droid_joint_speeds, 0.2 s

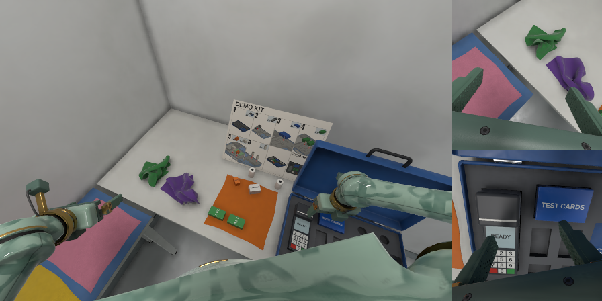R joints -5 73 -40 114 68 -69 79, 233 -396 115, 1 -1 -100, -31 -95 0, 81. L joints -19 37 -2 141 40 -88 56, 353 298 278, 67 0 -74, -1 -100 -1, 110. Torso joints 518. Base. Head -12 52. Camera 95 -15 749, 61 -12 -78, -20 -98 0

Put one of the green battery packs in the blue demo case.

[0.28, -0.32, -0.14, 0.19, -0.04, -0.57, -0.22, 0.28, 0.00, 0.00, 0.00, 0.00, 0.00, 0.00, 0.00, 0.00, 0.000, 0.000, 0.000, 0.00, 0.00, 0.00]
